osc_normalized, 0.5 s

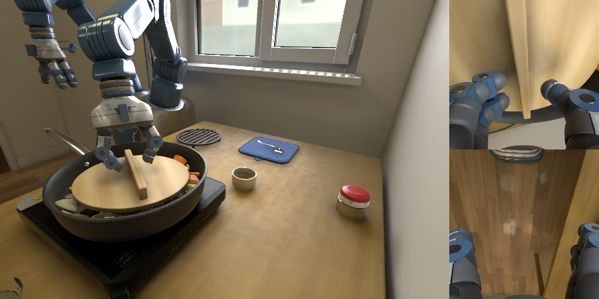R 441 75 245, 0 0 -100, 0 100 0, 115, tips 0 -72 116, 15 70 117, -15 70 117. L 542 549 148, 13 26 -96, -87 50 2, 37, tips 0 31 116, 15 -29 117, -16 -29 117. Camera 794 919 353, -78 -47 -42, -53 85 2

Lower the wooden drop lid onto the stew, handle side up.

[0.000, 0.000, 0.000, 0.000, 0.000, 0.000, -1.00, 0.000, 0.000, 0.000, 0.000, 0.000, 0.000, 0.000, 0.000, 0.000, -0.294, -0.085, 0.461, 0.000, 0.000, 0.000, -0.39, 0.000, 0.139, 0.000, 0.004, -0.137, 0.001, 0.000, -0.137, 0.001]
